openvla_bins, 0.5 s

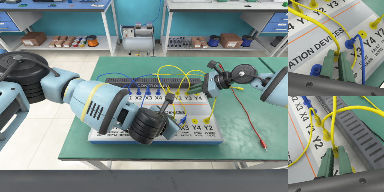R 224 -27 587, -64 24 73, 36 -75 56, 11. L 111 94 489, 51 9 85, 64 62 -45, 11. Base. Head 0 51. Camera 1359, 0 -63 -78

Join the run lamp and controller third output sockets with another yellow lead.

128 134 133 125 130 128 1 128 132 133 126 127 129 0 128 128 128 128 128
